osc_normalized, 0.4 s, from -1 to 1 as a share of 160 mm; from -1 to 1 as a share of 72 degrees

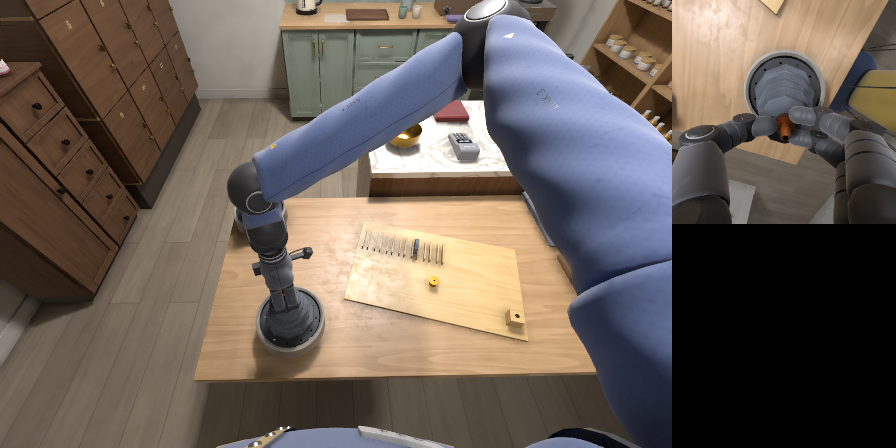R 503 133 1008, 0 0 -100, -95 -31 0, 13, tips 0 -20 158, 15 15 160, -15 16 160. Base. Head 0 50. Camera 135 -2 1726, 64 0 -77, 0 -100 0

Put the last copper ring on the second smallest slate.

[0.003, 0.006, 0.064, 0.000, 0.000, 0.000, 0.73, 0.000, -0.036, 0.003, 0.000, 0.041, 0.009, 0.000, 0.042, 0.009, 0.000, 0.000, 0.000, 0.000, 0.000]
